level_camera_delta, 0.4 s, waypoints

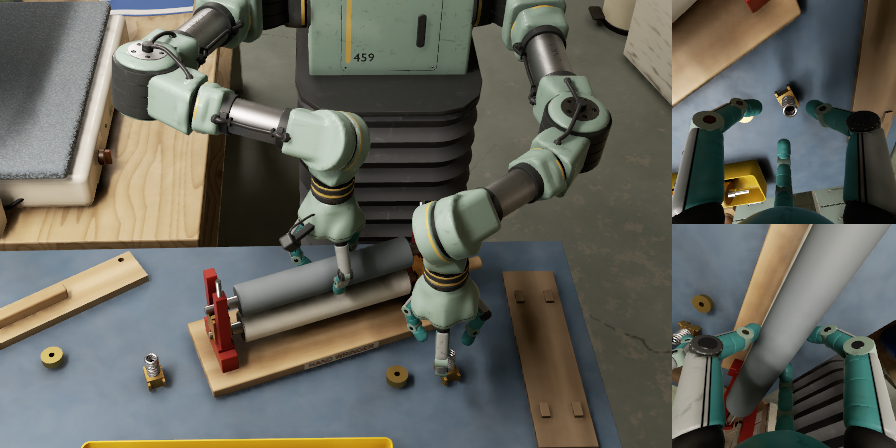R -1 1025 1000, -2 100 -1, -34 0 94, 56, tips 0 -37 148, 29 19 146, -29 20 146. L 163 1073 891, 7 100 3, 93 -7 37, 58, tips 0 37 147, 32 -18 146, -32 -19 146. Base. Camera 1148, 0 68 73, 100 -1 0

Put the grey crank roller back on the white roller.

R500511501499500500485t500523493i498487498m506482495 L500499501500500500499t500500500i500500500m500500500 B500500500
